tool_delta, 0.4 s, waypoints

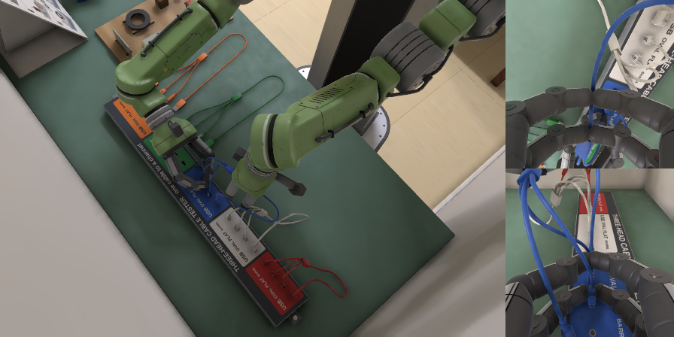R -47 918 319, 57 38 -73, -78 -3 -63, 0, tips 18 -4 143, 18 5 143, -18 10 146, -18 -7 145. L 41 851 294, -13 99 7, -50 0 -87, 0, tips 18 8 131, 18 -5 131, -18 -7 132, -18 6 132. Base. Camera 980, 6 93 36, 100 -6 0

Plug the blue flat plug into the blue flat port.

R503500499500500500500t500502498i500493497m500483493r500515493 L500501500t500486490i500520485m500522484r500480485 B500500500
